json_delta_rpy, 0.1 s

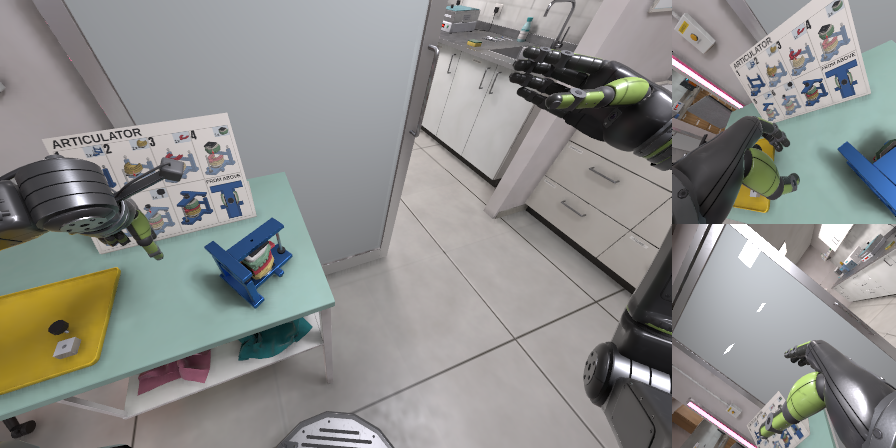R 472 -227 461, 10 99 10, 99 -11 12, 96, tips 15 -12 123, 21 106 124, 4 106 125, -13 107 122, -28 104 102. L 380 368 194, 2 -1 -100, -68 -74 0, 42, tips 15 -19 124, 23 -76 126, 6 -76 125, -10 -40 66, -21 -39 59. Base. Camera 102 6 568, 69 4 -73, 7 -100 0

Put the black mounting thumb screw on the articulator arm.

{"left": {"position": {"x": -11.3, "y": 24.5, "z": -2.1}, "rotation": {"roll": -0.1, "pitch": -0.1, "yaw": -1.3}, "grip": 0.47}}
